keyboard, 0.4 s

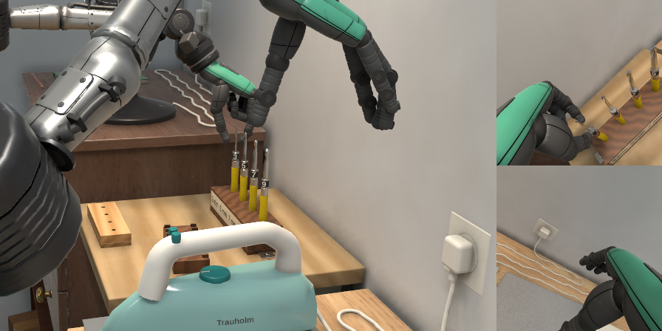R 74 170 707, 0 100 0, 98 0 22, 96, tips 15 -12 123, 21 106 124, 4 106 125, -13 107 122, -28 104 102. L -8 362 1308, 2 99 -10, -100 1 -8, 8, tips 16 -30 124, 16 -61 126, 7 -45 63, -10 -42 56, -22 -42 51. Base. Camera 1311, 1 30 95, 100 -4 0

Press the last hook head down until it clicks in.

L> a11 r8 s19 z9 thumb -1 1 0 index 0 -4 0 middle 0 1 7 ring 0 1 7 little 1 2 7
